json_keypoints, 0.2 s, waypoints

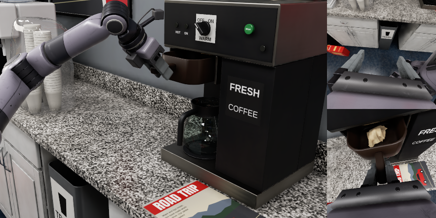R 398 -617 1255, 49 -50 -72, -71 -70 0, 26. L 310 314 1214, 54 -52 -67, -75 -66 -9, 94. Camera -523 -677 1471, 94 6 -33, 6 -100 1
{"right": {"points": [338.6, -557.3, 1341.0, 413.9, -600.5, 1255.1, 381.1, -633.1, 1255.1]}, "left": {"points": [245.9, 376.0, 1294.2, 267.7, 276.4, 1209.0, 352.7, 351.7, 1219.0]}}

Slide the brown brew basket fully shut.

{"right": {"points": [373.5, -589.4, 1341.7, 439.6, -642.2, 1256.1, 425.4, -656.3, 1256.1]}, "left": {"points": [246.4, 376.0, 1294.0, 268.1, 276.4, 1208.8, 353.2, 351.7, 1218.7]}}
